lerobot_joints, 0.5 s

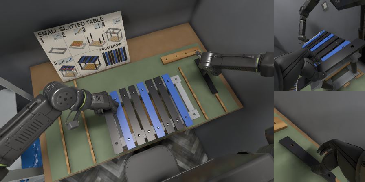R joints 84 56 -124 88 58 -78 141, 473 -444 75, 0 0 -100, -5 -100 0, 40, tips 12 13 105, 20 65 106, 5 65 105, -9 34 55, -18 33 50. L joints 87 62 -91 119 117 -62 -40, 386 140 273, -15 -1 -99, 2 100 -1, 25, tips 13 -20 105, 20 -57 106, 5 -58 105, -9 -36 47, -18 -35 43. Torso joints 851. Base. Camera 212 102 847, 35 -15 -92, -35 -94 2
{"right_j1.pos": 84.0, "right_j2.pos": 55.8, "right_j3.pos": -123.5, "right_j4.pos": 88.2, "right_j5.pos": 57.8, "right_j6.pos": -77.9, "right_j7.pos": 140.7, "right_grip.pos": 50, "right_thumb_x.pos": 12.3, "right_thumb_y.pos": 12.5, "right_thumb_z.pos": 104.7, "right_index_x.pos": 19.7, "right_index_y.pos": 65.2, "right_index_z.pos": 105.5, "right_middle_x.pos": 5.2, "right_middle_y.pos": 65.3, "right_middle_z.pos": 105.1, "right_ring_x.pos": -8.5, "right_ring_y.pos": 34.2, "right_ring_z.pos": 55.1, "right_little_x.pos": -17.6, "right_little_y.pos": 33.2, "right_little_z.pos": 49.8, "left_j1.pos": 86.9, "left_j2.pos": 61.6, "left_j3.pos": -91.1, "left_j4.pos": 118.6, "left_j5.pos": 116.8, "left_j6.pos": -61.7, "left_j7.pos": -39.8, "left_grip.pos": 31, "left_thumb_x.pos": 12.8, "left_thumb_y.pos": -19.8, "left_thumb_z.pos": 104.6, "left_index_x.pos": 19.8, "left_index_y.pos": -56.8, "left_index_z.pos": 105.9, "left_middle_x.pos": 4.8, "left_middle_y.pos": -58.2, "left_middle_z.pos": 104.6, "left_ring_x.pos": -8.9, "left_ring_y.pos": -35.5, "left_ring_z.pos": 47.3, "left_little_x.pos": -18.3, "left_little_y.pos": -34.8, "left_little_z.pos": 42.8, "t1.pos": 850.6, "forward.pos": 0.0, "left.pos": 0.0, "turn_left.pos": 0.0}

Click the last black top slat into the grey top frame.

{"right_j1.pos": 79.0, "right_j2.pos": 52.9, "right_j3.pos": -123.1, "right_j4.pos": 83.1, "right_j5.pos": 56.9, "right_j6.pos": -74.1, "right_j7.pos": 141.8, "right_grip.pos": 50, "right_thumb_x.pos": 12.4, "right_thumb_y.pos": 12.9, "right_thumb_z.pos": 103.9, "right_index_x.pos": 19.7, "right_index_y.pos": 65.1, "right_index_z.pos": 105.6, "right_middle_x.pos": 5.0, "right_middle_y.pos": 65.8, "right_middle_z.pos": 105.8, "right_ring_x.pos": -8.5, "right_ring_y.pos": 34.3, "right_ring_z.pos": 54.4, "right_little_x.pos": -17.7, "right_little_y.pos": 33.2, "right_little_z.pos": 49.5, "left_j1.pos": 84.0, "left_j2.pos": 61.6, "left_j3.pos": -91.9, "left_j4.pos": 118.0, "left_j5.pos": 115.4, "left_j6.pos": -58.8, "left_j7.pos": -40.5, "left_grip.pos": 12, "left_thumb_x.pos": 16.9, "left_thumb_y.pos": -40.8, "left_thumb_z.pos": 98.5, "left_index_x.pos": 17.7, "left_index_y.pos": -40.4, "left_index_z.pos": 100.6, "left_middle_x.pos": 4.7, "left_middle_y.pos": -55.2, "left_middle_z.pos": 103.9, "left_ring_x.pos": -8.6, "left_ring_y.pos": -35.4, "left_ring_z.pos": 47.1, "left_little_x.pos": -18.0, "left_little_y.pos": -34.8, "left_little_z.pos": 42.7, "t1.pos": 850.7, "forward.pos": 0.2, "left.pos": -0.2, "turn_left.pos": 0.0}
